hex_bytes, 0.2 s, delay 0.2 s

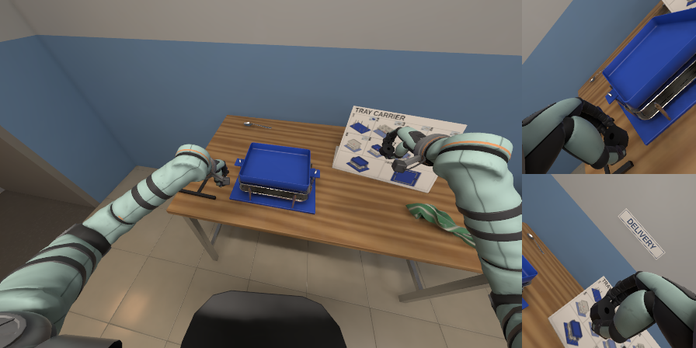R 352 318 374, 6 90 43, 10 -43 90, 23, tips 12 22 104, 17 59 105, 4 57 105. L -138 463 386, 0 100 0, -14 0 -99, 23, tips 12 -22 104, 17 -59 105, 3 -58 104. Base. Head 4 44. Camera 648, 0 74 67, 100 1 0

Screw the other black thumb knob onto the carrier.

96388C9CC92D8496CAE4F80080080080080080080080080086F6418127FB800662E50800800800800800800800800800800800800800800
